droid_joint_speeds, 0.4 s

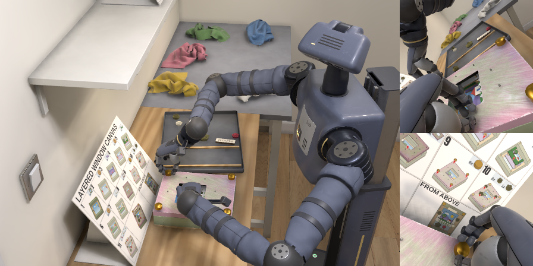R joints 69 34 -79 109 36 -98 94, 546 -130 85, 1 0 -100, 91 -41 0, 18, tips 14 29 124, 24 61 126, 6 63 125, -10 43 56, -22 42 51. L joints 67 45 -79 100 115 -51 -57, 469 55 85, -1 -27 -96, 8 96 -27, 2, tips 15 -39 123, 23 -57 126, 6 -56 126, -10 -40 67, -22 -39 60. Torso joints 658. Base. Camera 554 1149 1165, -8 -81 -59, -99 11 -2

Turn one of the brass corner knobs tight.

[0.02, 0.04, -0.02, 0.03, 0.01, 0.08, -0.06, 0.77, -0.011, -0.036, 0.008, 0.001, 0.018, 0.004, 0.001, 0.018, 0.006, 0.000, 0.000, 0.000, 0.000, 0.000, 0.000, 0.00, 0.00, 0.00, 0.00, 0.00, 0.00, 0.00, 0.74, 0.000, 0.000, 0.000, 0.000, 0.000, 0.000, 0.000, 0.000, 0.000, 0.000, 0.000, 0.000, 0.000, 0.000, 0.000, 0.000, 0.000, 0.000, 0.000]
